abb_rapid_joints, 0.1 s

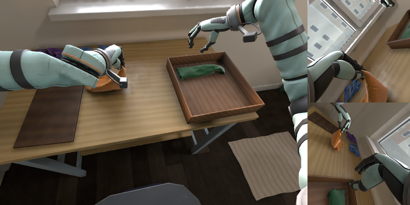R joints 56 59 -9 95 118 -95 6, 584 -256 202, 10 14 -98, 57 80 17, 28, tips 13 19 104, 18 60 106, 3 60 105. L joints 97 52 -78 118 53 -79 105, 570 14 162, 35 -13 -93, -87 33 -37, 0, tips 13 -35 105, 20 -42 105, 4 -38 105. Torso joints 154. Base. Camera 200 -16 491, 53 -14 -84, -18 -98 5
T_ROB_R: MoveAbsJ [56.2,59.5,-9.0,94.8,117.6,-95.3,6.3], vmax, fine, tool0;
T_ROB_R: g_MoveTo 28.0;
T_ROB_R: Set_thumb [12.8,19.1,104.1];
T_ROB_R: Set_index [17.6,59.8,105.7];
T_ROB_R: Set_middle [3.3,59.5,104.9];
T_ROB_L: MoveAbsJ [96.8,51.5,-77.7,117.7,53.4,-78.5,105.2], vmax, fine, tool0;
T_ROB_L: g_MoveTo 0.0;
T_ROB_L: Set_thumb [12.8,-35.2,105.2];
T_ROB_L: Set_index [19.7,-41.8,105.4];
T_ROB_L: Set_middle [4.3,-38.2,104.9];
Set_torso [153.8];
Set_base [0.0,0.0,0.0];

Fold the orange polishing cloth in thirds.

T_ROB_R: g_MoveTo 28.1;
T_ROB_R: Set_thumb [12.9,18.8,104.1];
T_ROB_R: Set_index [17.7,59.7,105.8];
T_ROB_R: Set_middle [3.2,59.2,104.3];
T_ROB_L: MoveAbsJ [97.3,49.5,-79.4,118.1,53.5,-80.1,107.7], vmax, fine, tool0;
T_ROB_L: g_MoveTo 0.4;
T_ROB_L: Set_thumb [14.1,-50.7,99.3];
T_ROB_L: Set_index [17.0,-32.3,101.7];
T_ROB_L: Set_middle [4.3,-34.0,102.5];
